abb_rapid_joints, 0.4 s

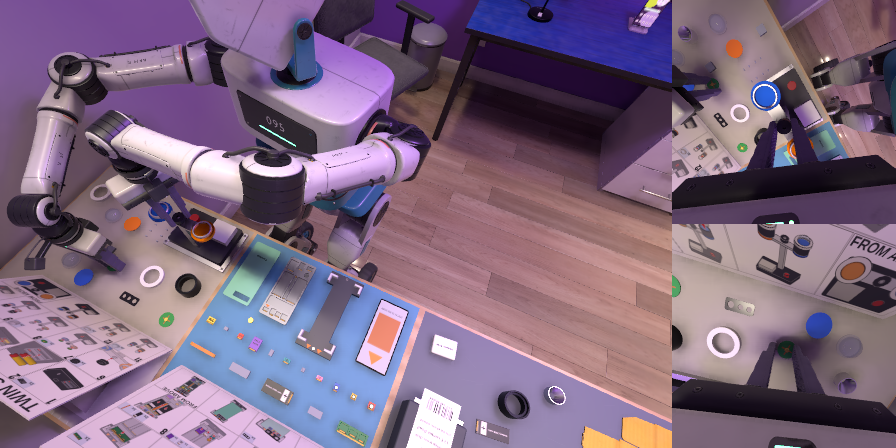R joints 97 39 -111 76 -81 76 18, 550 -270 19, 0 0 -100, 30 -95 0, 32. L joints 115 -11 -100 76 -62 82 159, 380 -130 164, 0 0 -100, -97 23 0, 26. Torso joints 303. Base. Camera 495 387 826, -41 -27 -87, -58 81 2
T_ROB_R: MoveAbsJ [96.7,38.9,-110.7,76.2,-80.7,75.6,17.6], vmax, fine, tool0;
T_ROB_R: g_MoveTo 31.6;
T_ROB_L: MoveAbsJ [115.3,-10.7,-100.3,75.8,-61.9,82.4,158.9], vmax, fine, tool0;
T_ROB_L: g_MoveTo 26.0;
Set_torso [302.9];
Set_base [0.0,0.0,0.0];

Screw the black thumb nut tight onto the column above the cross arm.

T_ROB_L: MoveAbsJ [113.0,-10.4,-97.7,75.8,-65.0,84.6,135.3], vmax, fine, tool0;
T_ROB_L: g_MoveTo 16.4;
